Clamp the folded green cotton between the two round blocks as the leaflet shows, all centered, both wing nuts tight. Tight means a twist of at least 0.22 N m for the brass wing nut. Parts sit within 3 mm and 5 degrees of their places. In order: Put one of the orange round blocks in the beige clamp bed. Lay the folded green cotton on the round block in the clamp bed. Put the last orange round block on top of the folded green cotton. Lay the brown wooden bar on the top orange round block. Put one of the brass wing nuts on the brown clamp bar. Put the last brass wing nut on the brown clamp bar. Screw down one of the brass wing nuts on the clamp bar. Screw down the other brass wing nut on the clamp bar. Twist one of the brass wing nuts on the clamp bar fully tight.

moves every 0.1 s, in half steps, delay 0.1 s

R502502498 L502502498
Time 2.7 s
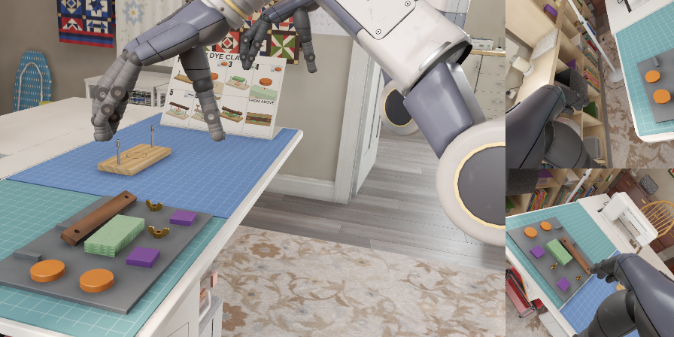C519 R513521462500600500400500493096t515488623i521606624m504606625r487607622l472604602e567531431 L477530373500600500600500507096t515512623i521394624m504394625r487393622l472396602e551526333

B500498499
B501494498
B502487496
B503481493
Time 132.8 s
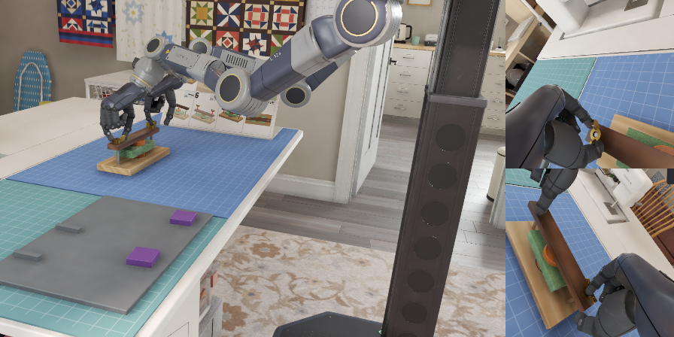C519 R436580583498600499404498471016t515526624i515569626m507543574r490540566l478539559e534554599 L418580540500600500587500549011t516472625i515434626m506457574r490460566l478461559e496545498

L496512499500530500500t499500500
Ri498523501 L500508500500530498500t499499500i500501500
L498506500500532498500i500502499
L498508500500532500500t497498499i501503499
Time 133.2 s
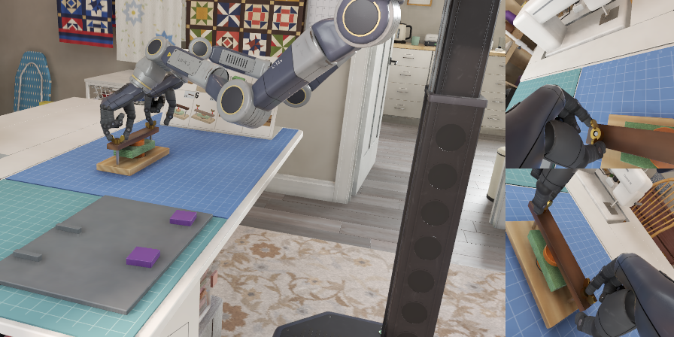C519 R436580583498600500404498471016t515526624i515570626m507543574r490540566l478539559e534554599 L418580540501600500596499527013t518473625i514432626m507457574r490460566l478461560e498549493

L498512500500532500500t496498499i501505499
L500506500500532500500t496497499
Ri498521500 L498506502500532500500t496498499
Ri499521500 L498508502502532498500t498493498i502509498m500500499l500500499
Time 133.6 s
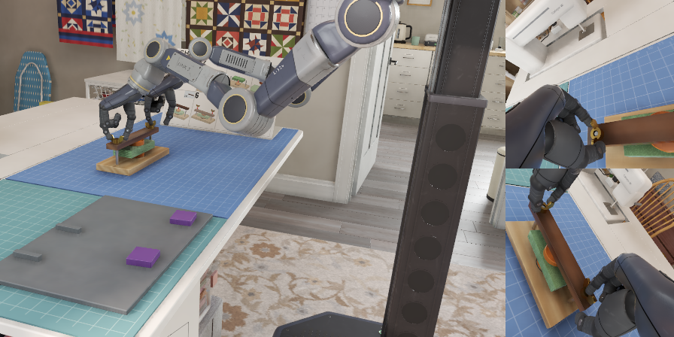C519 R436580583498600500404498471016t515526624i514570626m507543574r490540566l478539559e534554599 L418580540500600499600500503013t517472625i514432626m507457574r490460566l478461560e499552489

L500512502502532500500t498488497i502515496m500500497r500500497l501500497
L502506500500532500500t499487497i502515496
Ri499520501 L502508502500532498500t499487496i503516495m500500497r500500497l501499497
L502508502500532498500t498492497i502514496m500500497r500500497l501500498
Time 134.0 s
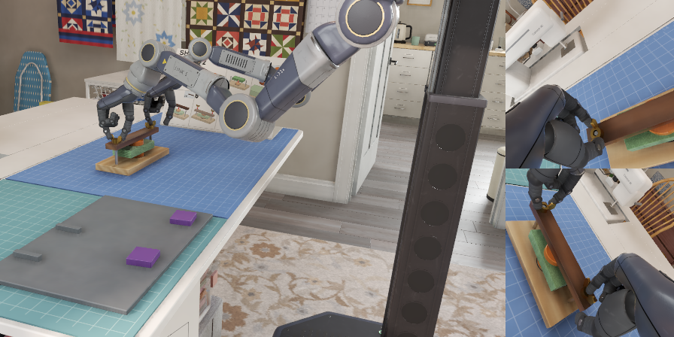C519 R436580583497600500404497471016t515526624i515569625m507543574r490540566l478539559e535554599 L417580539500600500598500480005t519465623i515434626m507456571r490460563l479460556e500554485

L502506502500532498500t498496499i502511497m500500497r500500497l500500498
L504506503500532498500t497498500m500500497r500500497l500500498
Ri499519502 L504506503500528498500i502510498m500500497r500500497l500500498
L504506503500516498500t497498499i502509498m500500497l500499498
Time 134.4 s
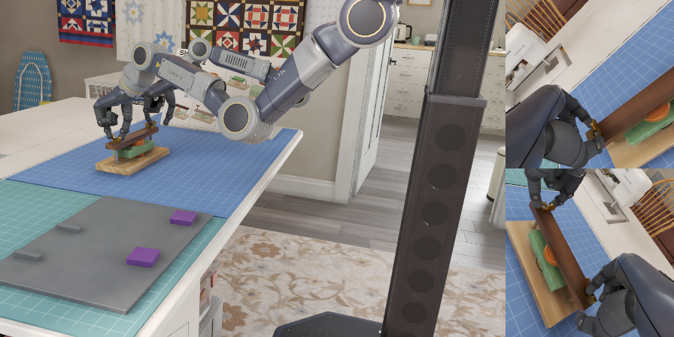C519 R436580583497600500404497471016t515526624i515569625m507543574r490540566l478539559e535554599 L417580539500600500591500459005t519465623i515434626m507456567r490460559l479460554e499554482

Lt496500500i501508499m500500497r500499499
Lt496501500i501507499m500499499r499498500l500499500
Ri499519501 Lt496502501i501506499m500500502r499498501l500500501
L502508502500506498500t496503501i501505499m500500504r500500502l500501502
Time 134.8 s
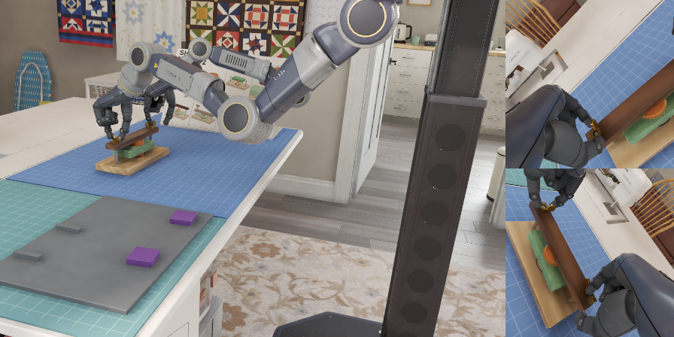C519 R436580583497600500404497471016t515526624i515569626m507543574r490540566l478539559e535554599 L417580539500600500590500457006t519466624i515433626m507456565r490459559l478459553e499554482

Ri499518501 L500508502500520498500r500500503l500501503
L499508504500530498500i501504499m499500503r500501503
L497508504500534498500m499500503r500500503l501500502
L498508502500538498500t496502500l501500502
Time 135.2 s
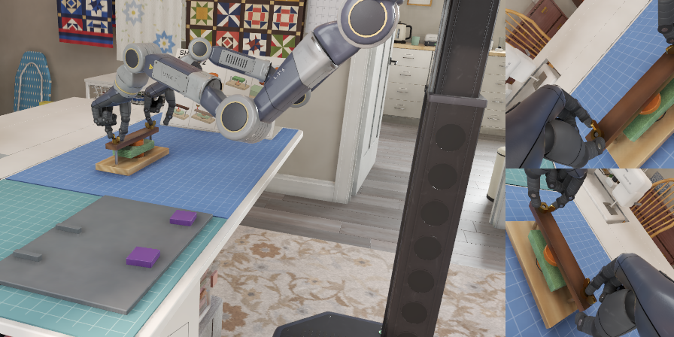C519 R436580583497600500404497471016t515526624i515569626m507543574r490540566l478539559e535554599 L417580539500600500582500443007t519467624i515434626m506456569r490459562l478460556e498553481

L498508502500542500500m500500502
Ri499517501 L500508502500538500500m500500502r500500501
L500506502500522498500
Lt495501500l500500501
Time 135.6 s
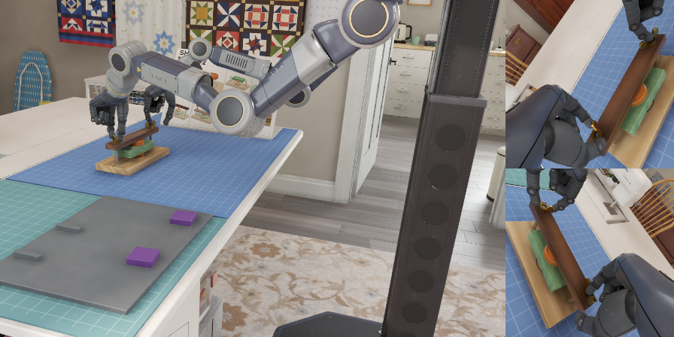C519 R436580583497600500404497471015t515526624i515568626m507543574r490540566l478539559e535554599 L416580539500600500564500423008t521468624i515435626m506457572r490459564l479460558e495550480

hold
Lt494501500r500501501
L502508502500510500500
L502508502500534500500
Ri499516501 L502508502500552498500m500500501
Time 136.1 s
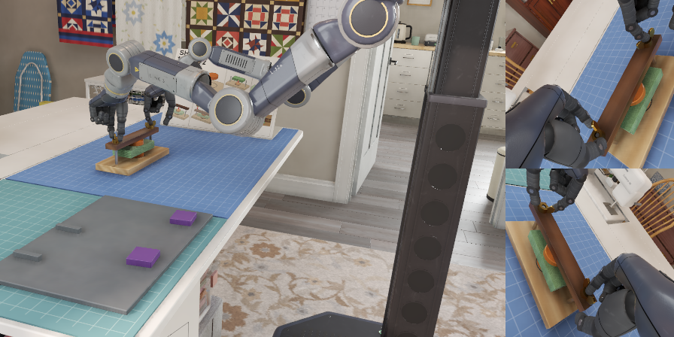C519 R436580583497600500404497471015t515526624i515569626m507543574r490540566l478539559e535554599 L416580539499600500559501419008t521469624i515435626m506457572r490460565l479460558e494548480

L502508500500552498500
L502506500500540500500
hold
hold
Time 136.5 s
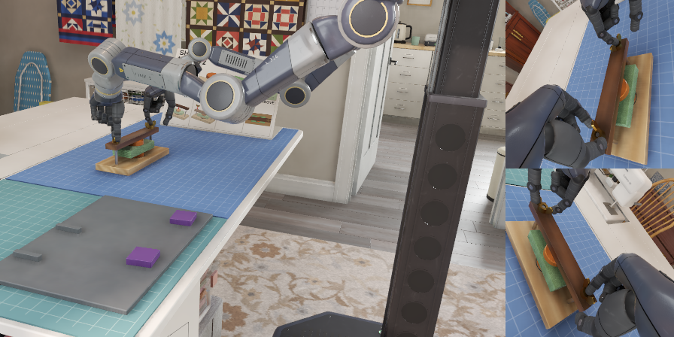C519 R435580583497600500404497471015t515526624i515568625m507543574r490540566l478539559e535554599 L416580540499600501530501405008t521469624i515435626m506457573r490460565l479460558e489542481

hold
L502506500498518498500
L504506501498532500500
Ri500516502 L504508501498534508500
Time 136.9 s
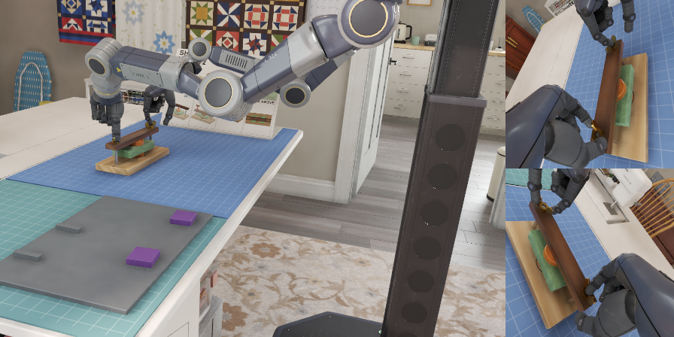C519 R436580583497600500404497471015t515526624i515568625m507543574r490540566l478539559e535554599 L416580540500600500522500402008t521468624i515434626m506457573r490460565l479460558e487539482

L506508501499536514500
L506508499499536516500
L506508499499534514500
L504508499498522508500m500500499r500500499
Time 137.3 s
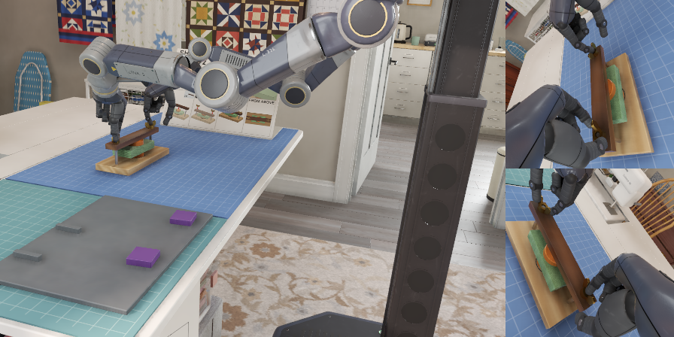C519 R436580583497600500404497471015t515526624i515568626m507543574r490540566l478539559e535554599 L416580540489599501497501400008t522469624i515434626m506457573r490460565l479460558e487538482

Ri499515501 Lt493500500
Lt493499500i501505499
Ll500500499
Ri499515502 L504508499500504500500t492499500
L504508499499514506500
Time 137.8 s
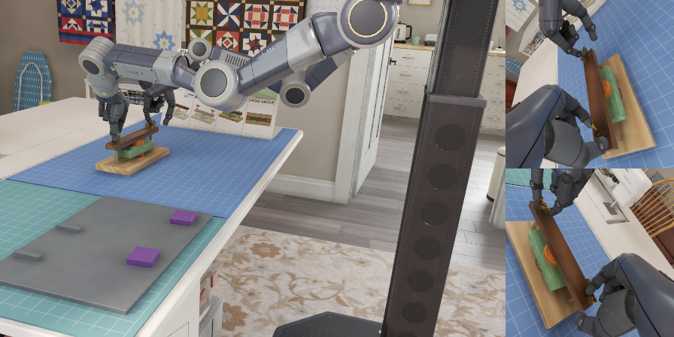C519 R435580583497600500404497471015t515526624i515568625m507543574r490540566l478539559e535554599 L416580540486599502492501400008t523469624i515434626m506457572r490460564l479460558e487538482

L507508497500524510500i500504500
L507508497501528513500l500500501
L507508497501530513500i501504499
L507510495502530511500m500500501
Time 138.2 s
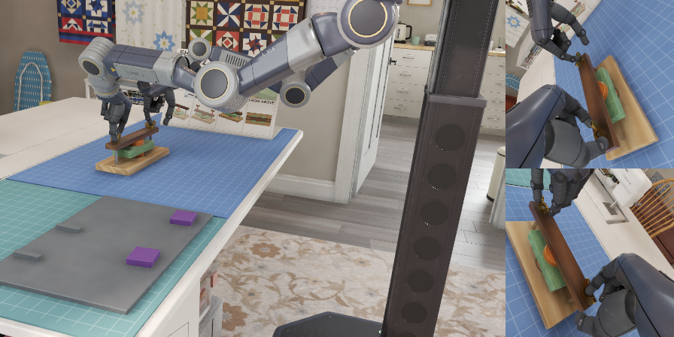C519 R435580583497600500404497471015t515526624i515568625m507543574r490540566l478539559e535554599 L416580540478597506476501403008t524469624i515434626m506457572r490460564l478460558e487538482

L505510495504528511500r500500501
L505510495501518506500
Lt491500500
hold
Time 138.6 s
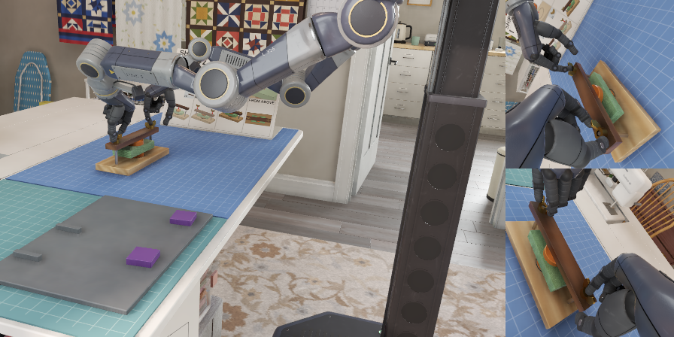C519 R435580583497600499404497471015t515526624i515568626m507543574r490540566l478539559e535554599 L416580540472595512463501407008t524468624i515433626m506457573r490460565l478460559e487538482

hold
L505510495503518507500
Ri499514502 L505510495506530511500
L505510495504534509500
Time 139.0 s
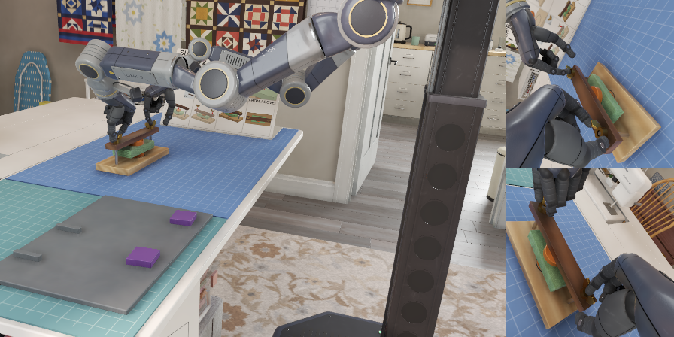C519 R436580583497600499404497471015t515526624i515568626m507543574r490540566l478539559e535554599 L416580540469594517454501411009t524469624i515433626m506457573r490460565l478460559e486537481

L503510495501534504500
L503510495500522502500
L503510495498510500500
hold
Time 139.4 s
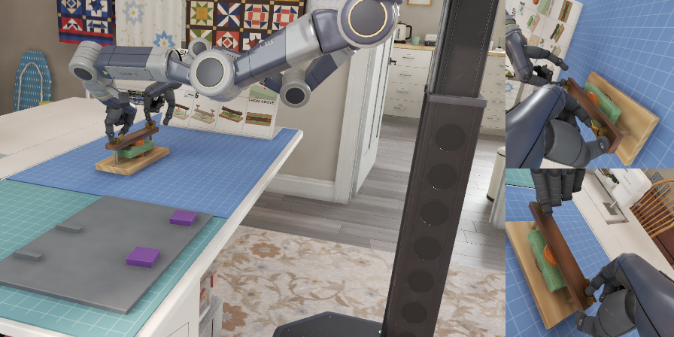C519 R435580583497600499404497471015t515526624i515568626m507543574r490540566l478539559e535554599 L416580540470592523441501419009t524469624i515433626m506457573r490460565l478460559e484532483

hold
Ri499514501 L498504500500500500500
hold
hold
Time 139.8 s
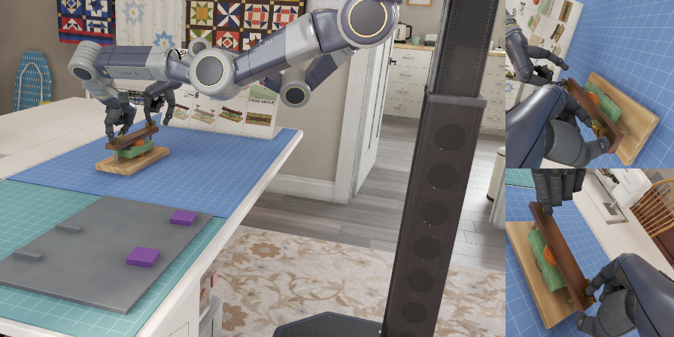C519 R435580583497600500404497471015t515526624i515568626m507543574r490540566l478539559e535554599 L416580540470592523442501419008t525469624i515434626m506457573r490460565l478460559e484532483

hold
L500506498495490493500t492500500
L502508498492476488500t492501500i501503499
L502508498493470486500t491503500i500501499m500500501r500500501l501501501
L500508498495468487500t492505500i500498500
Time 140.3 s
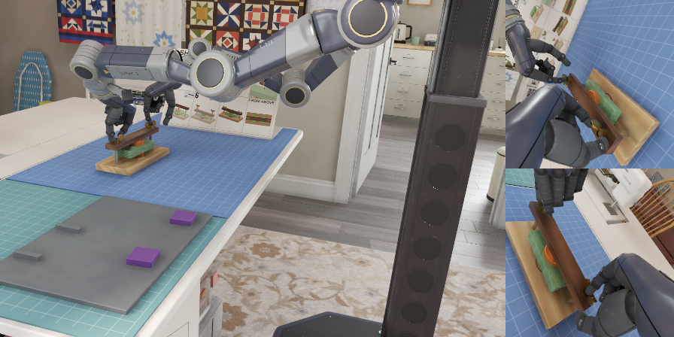C519 R435580583497600499404497471015t515526624i515568626m507543574r490540566l478539559e535554599 L417580540472594518450501414009t522469624i515434626m506457573r490460565l478460559e485534483

L498506500495468485500t494505500
Ri500514501 L498504502495468485500t495505500
L497504504495468487500t497503500
L495500503494470489500t499501500
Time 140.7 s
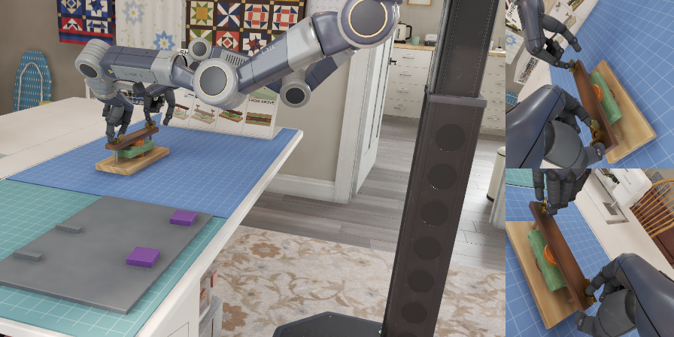C519 R435580583497600500404497471015t515526624i515568625m507543574r490540566l478539559e535554599 L417581540480598508473502404014t515474624i515432626m506457574r490460566l479461560e486537483

L496484501497480493500t501500500
L498472500498490498500t501499500
L501482494501484494500
L502496490502474490500
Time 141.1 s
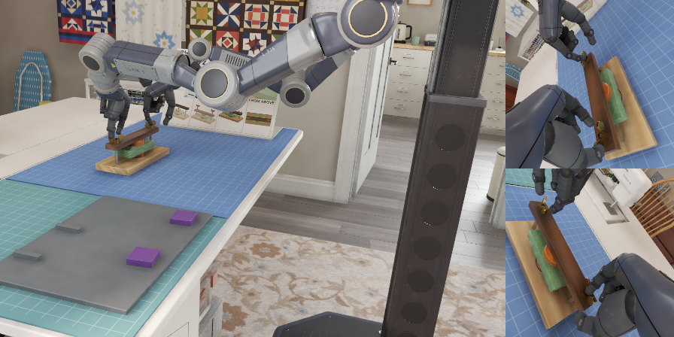C519 R435580583497600500404497471015t515526624i515568625m507543574r490540566l478539559e535554599 L417576540485599502490501400015t515475624i515432626m506457574r490460566l479461560e487538482

L502504490500468490500
Ri499513502 L500502492500466490500
L500504490502466490500
L500504490502466490500
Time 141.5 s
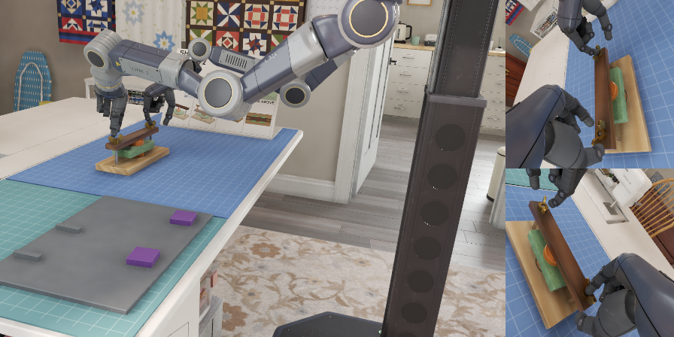C519 R435580583497600500404497471015t515526624i515568625m507543574r490540566l478539559e535554599 L418576537493600500515501401015t515474624i515432626m506457574r490460566l479461560e490543480

Ri499512502 L502504490502466490500
L502504490502468490500
L499510494499480494500
L498520498
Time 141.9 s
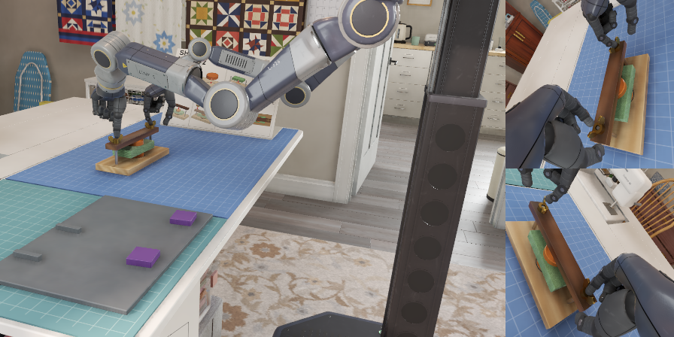C519 R435580583497600500404497471015t515526624i515568625m507543574r490540566l478539559e534554599 L418576535500600501539501408015t515474624i515432626m506457574r490460566l479461560e493547478

L500524502
R505528497 L500526500
R505514497 L500528500
R505498497 L500534498i500499500
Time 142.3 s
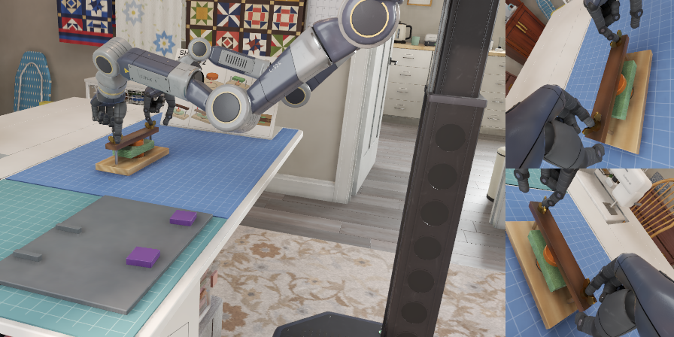C519 R436580583497600500404497471015t515526624i515568626m507543574r490540566l478539559e534554599 L418579535500600500540500408014t515474624i515433625m506457574r490460566l479461560e493548479

R501486496 L501534496
R495476495500496498500i500507500 Li499495501
R495484495504484503500i500499499 Li499493502
R495496497505472507500i500494499 L506532491i499492502
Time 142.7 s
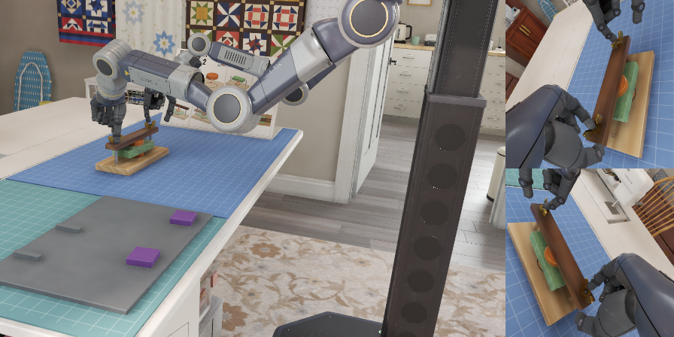C519 R436576583499600500405499468021t515526624i514579627m507543574r490540566l478539559e532552600 L418580536498600502540502408012t515474624i516437624m506457574r490460566l479461560e494548479

R494502499506466509500i500491499 Li499491502
R494502499506466509500i501492499 Li499491503
R496504499505466507500 Li498491503
R496504499505466507500 Li498490503
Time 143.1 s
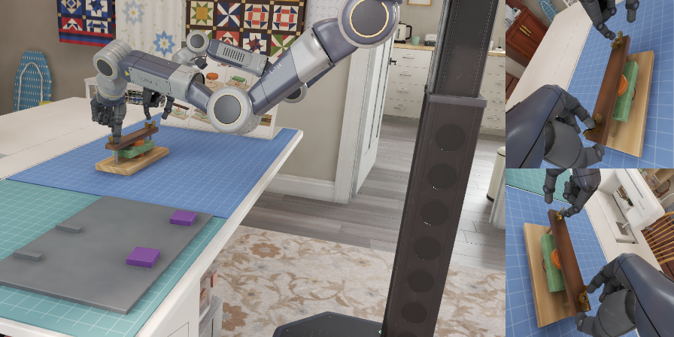C519 R435576582492600504417495445016t515526624i515569626m507543574r490540566l478539559e532550601 L418580536498600502540503408013t515474624i516436624m506457574r490460566l479461560e494548478

R496502499506466509500 Li498489503
R496504499506464509500 Li498488502
R496504499506464509500 Li498488502
R494504499506466509500 Li498487502
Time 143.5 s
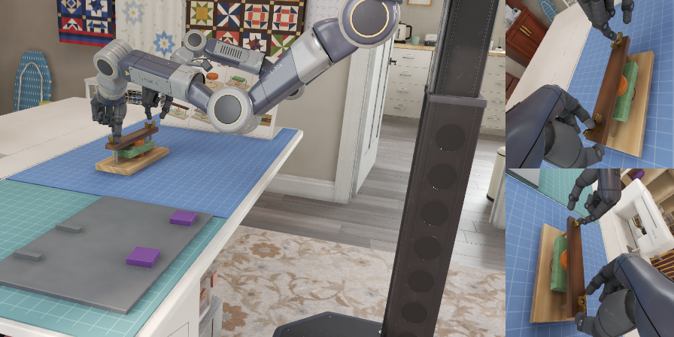C519 R434576582484599505435493424015t515526624i515568625m507543574r490540566l478539559e530548602 L418580536498600502540503408013t515474624i515436625m506457574r490460566l479461560e494548478

R496504499505466507500 Li498486502
R496504499505466507500
R494504499506466509500 Li498485502
R496504499506464509500
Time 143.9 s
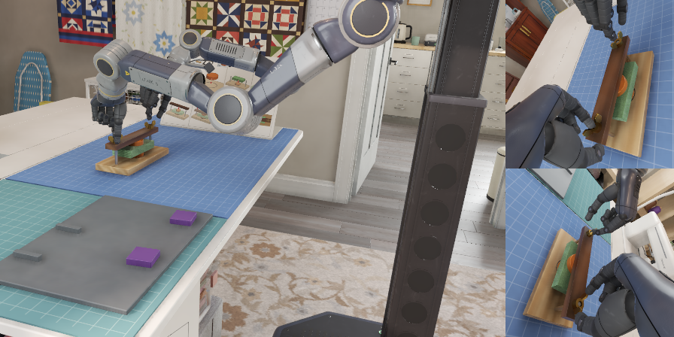C519 R433576582476597504457493410015t515526624i515568625m507543574r490540566l478539559e527544602 L418580536498600502540503408013t515474624i515435625m506457574r490460566l479461560e494548478

R496504499506464509500 Li498484502
R494504499506466509500
R494504501507466507500 Li498483503
R494504501507466507500
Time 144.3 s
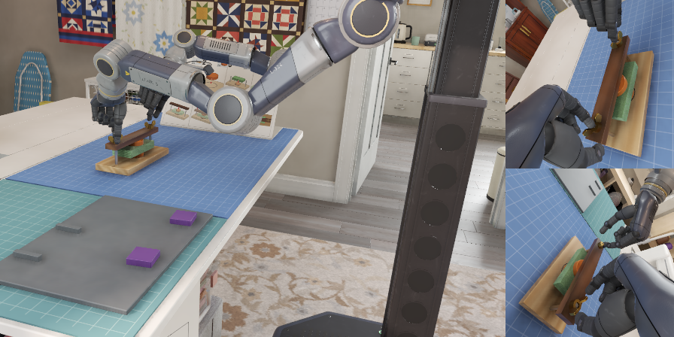C519 R432576582468595501484496401015t515526624i515568625m507543574r490540566l478539559e523539602 L418580536498600502540503408013t515474624i515435625m506457574r490460566l479461560e494548478

R494504501506464509500 Li498482502
R494504501504468509500
R494504501503480505500 Li498481501
Li498481502
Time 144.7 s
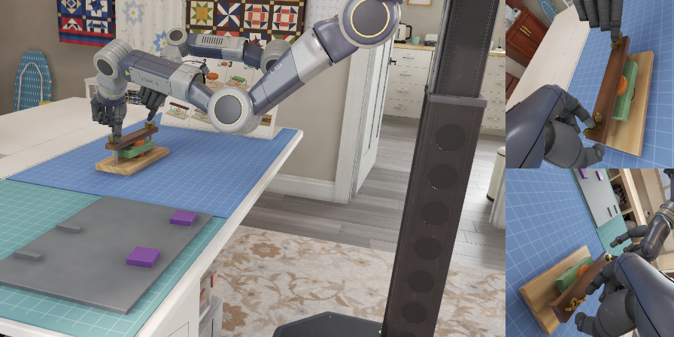C519 R431576582462593496508499400015t515526624i515568625m507543574r490540566l478539559e518533600 L418580536498600502540503408013t515474624i515434625m506457574r490460566l479461560e494548478

hold
Li497480502
hold
Li497480502
Li497479502
R498506502
hold
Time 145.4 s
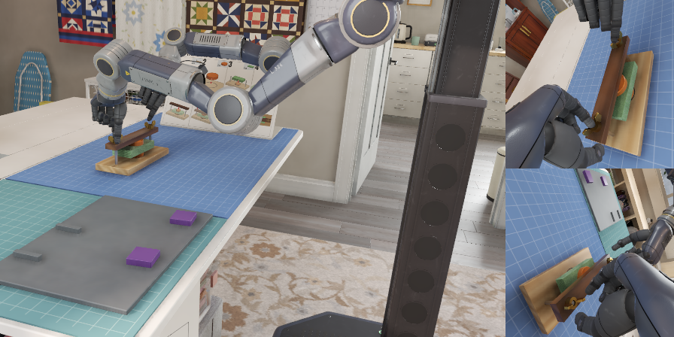C519 R431576582462593496510500400015t515526624i515568625m507543574r490540566l478539559e518532600 L418580535498600502540503408014t515474624i515434626m506457574r490460566l479461560e494548478

Li497478501
hold
hold
R496510501500492498500t500503500i500496500 Li497477500
R494518499500484498500
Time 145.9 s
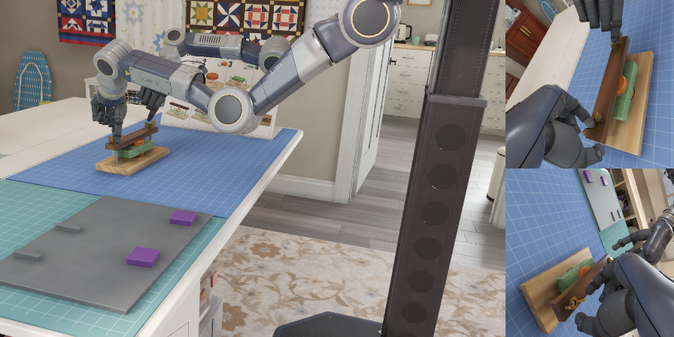C519 R431577582463593496512500401014t515526624i515567625m507543574r490540566l478539559e517530600 L418580535498600502540503408014t515474624i515434625m506457574r490460566l479461560e494548478

R494520499500488500500t500501500i500499500
R498520500t500504499i500496499
R498518502t500501500i500499500 Li497477502
R498516502t500503499i500496499
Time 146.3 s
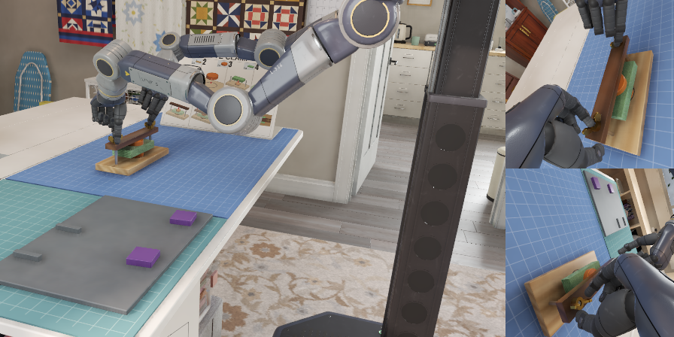C519 R430580582463593494517500401009t515530624i515563625m507543574r490540566l478539559e514527597 L418580535498600502540503408014t515474624i515433624m506457574r490460566l479461560e494549478

R498510500500512500500t501507498i501492498m500500497r500500498l501501498
R496506499500524498500t500500501i500501501m499500500r500501500l501500501
R498504502499528494500t500501500i500499500l501500500 Li497477501
R496504499500528492500t501505499i501495498m500500498r500501498l500500498
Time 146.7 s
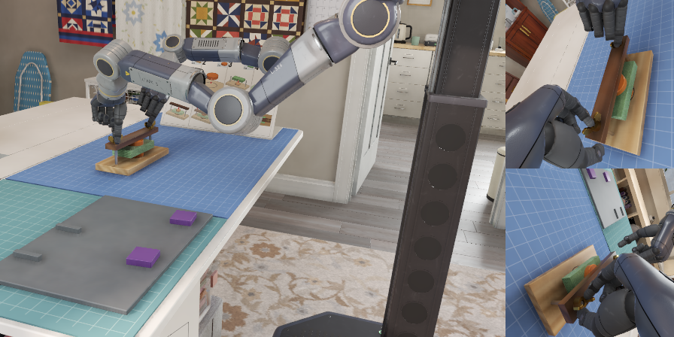C519 R430581582464593499503500400006t515531624i516562625m506543573r490541566l479539559e518534599 L418580535498600502540503408014t515474624i515433625m506457574r490460566l479461560e494549478

R494504499500530488500t500503499i500496499
R494504499499530485500t501502500i500498500m500500497r500500497e503500507
R494504501497528485500m500500497r500500497l500501498
R491506502497528485500
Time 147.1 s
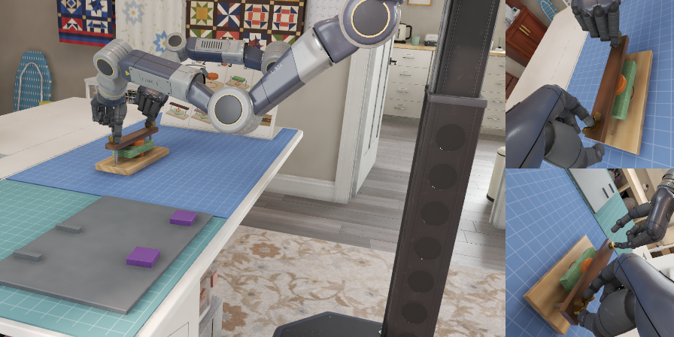C519 R430580581475597505481500402007t513531624i516561625m506543570r490541562l479540556e519535600 L418580535499600502540502408015t515474624i515431625m506457574r490460566l479461560e494548478

R496510501497530485500t502503500 Li498479502
R493508503497530487500t503502500i499501500m500500501 Li498479502
R491508504495530487500t505502500r500500501l500499501 Li498480502
R493510503494528489500i499501500m500500502r500500502l500499502
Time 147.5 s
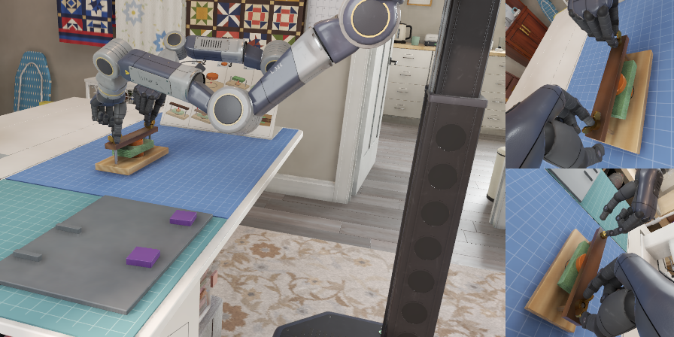C519 R430580581487599505460500408008t508529624i517561625m506543569r490541561l478540555e519535600 L418579535499600502540502408015t515474624i515431626m506457574r490460566l479461560e494548478

R495512503497518493500 Li498481501
R495510505500508498500t508502500i498502500m500500502r500500502
R493510505l501500501
Li498481500
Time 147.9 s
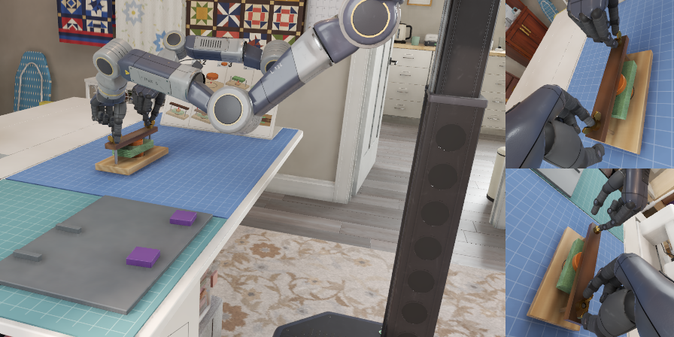C519 R430580581491600504454500411009t506529624i517561625m506543571r490541564l479539557e519535599 L418579535499600502540502408015t515474624i515432626m506457574r490460566l479461560e494548478

Rm500500501
Rr500500501l500500501
hold
R495510503501496504500t509500501i498503501 Li498482501
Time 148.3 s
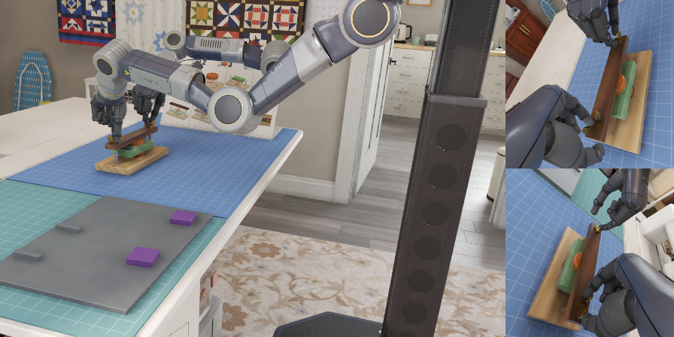C519 R430580581491599505454500411009t506529624i517561625m506543572r490541564l479539558e519535599 L418579535499600502540502408015t515474624i515431625m506457574r490460566l479461560e494548478

R502512502504486511500t509493501i498510501m500500501l500500501
R499510504505476515500t508485501i498519501m500500502r500499501 L502526500
R497510504503472515500t507481501i498522501l500500501 L500506500
R502516502503472515500t505485500i499518500 L500490502
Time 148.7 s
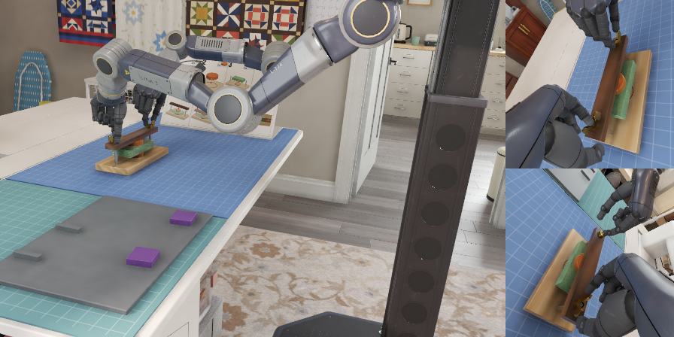C519 R429580582480598505469498405030t514516625i515578626m506543574r490540565l479539559e519535600 L418579535500600501540501408016t515474624i515430626m506457574r490460566l479461560e493548478

R508512500505472515500t502493499i500507499 L504474503i497484501
R508500502505470517500 L507454504i498487500e485480495
R510502502505470515500i500499500 L513436495i501512499
R506494499504476511500 L527436479i502517499
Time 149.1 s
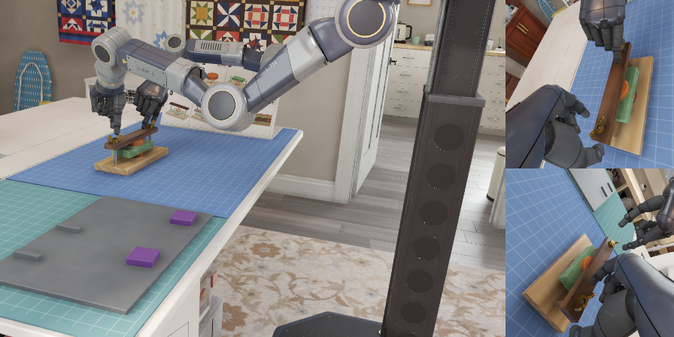C519 R430581582468595502491500400040t516509624i515585625m506543574r490540566l479539559e520537601 L419570535500600500540500408022t515474624i513418626m506457574r490460566l479461560e491546477

R502476498501488506500 L549454461i502514499
R504456499t499501501 L565472450i501507499
R510436500 L570482449
R526430503 L563488454
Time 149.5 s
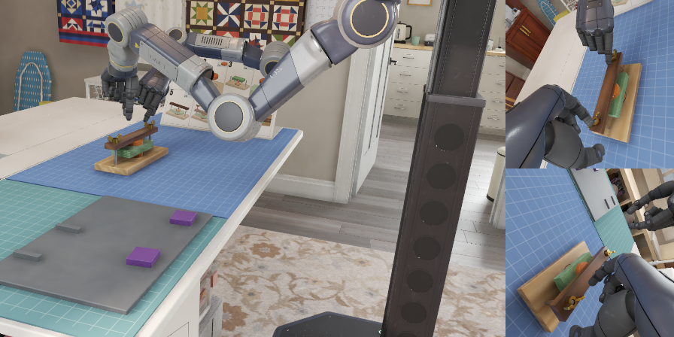C519 R430574582465594501497500400040t515509624i515584625m506543574r490540566l479539559e520535601 L429562527499600500540500408015t515474624i515431625m506457574r490460566l479461560e495550473

R557444510e532520535 L548492465
R582466511e549540539 L533496478
R589480512 L516500491
R582486511
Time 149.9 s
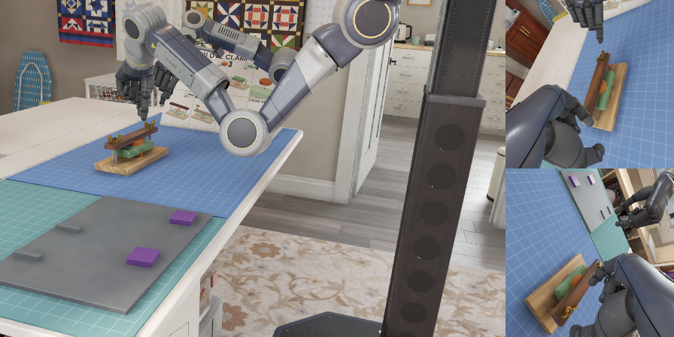C519 R446561584465594501497500400039t515510625i515584625m506543574r490540566l479539559e531543609 L439560520500600500540500408015t515474624i515432625m506457574r490460566l479461560e501556468

R563492509 L500502498
R540498504
R518500500
R506502499
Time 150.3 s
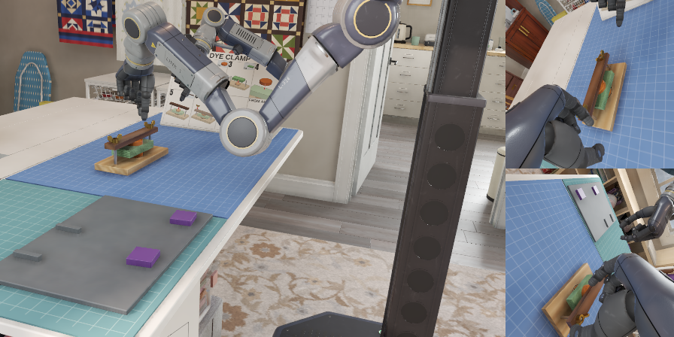C519 R455560585465594501497500400039t515510625i515584625m506543574r490540566l479539559e537548611 L438560520500600500540500408015t515474624i515432625m506457574r490460566l479461560e501556468

hold
hold
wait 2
R504500499 L506500499
R505498497
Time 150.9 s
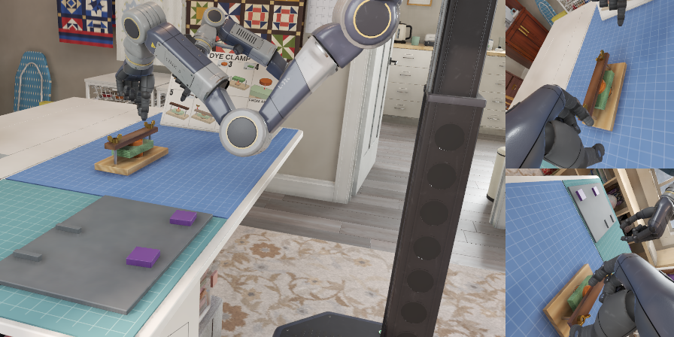C519 R455560586466594501497500400039t515510625i515584625m506543574r490540566l479539559e537548611 L439560520500600500540500408015t515474624i515432625m506457574r490460566l479461560e501556468

L504500499
hold
hold
hold
